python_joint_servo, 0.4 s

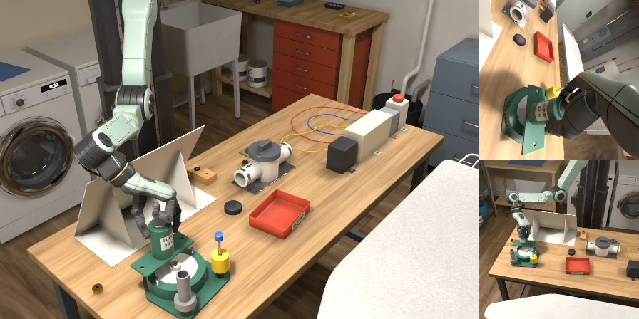R joints 35 29 75 41 -100 -109, 625 -223 1030, 30 -8 -95, 23 97 -1, 32, tips 23 21 149, 24 91 150, 8 54 76, -14 51 67. Torso joints 832. Base. Camera 1539 -531 1819, -73 43 -53, 51 86 -1
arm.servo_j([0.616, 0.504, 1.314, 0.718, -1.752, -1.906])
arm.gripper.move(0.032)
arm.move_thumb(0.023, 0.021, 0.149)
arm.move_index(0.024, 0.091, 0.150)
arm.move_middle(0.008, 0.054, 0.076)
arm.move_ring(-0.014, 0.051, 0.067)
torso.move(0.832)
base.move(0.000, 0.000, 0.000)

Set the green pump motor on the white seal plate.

arm.servo_j([0.576, 0.516, 1.233, 0.723, -1.745, -1.988])
arm.gripper.move(0.017)
arm.move_thumb(0.028, 0.062, 0.137)
arm.move_index(0.026, 0.050, 0.137)
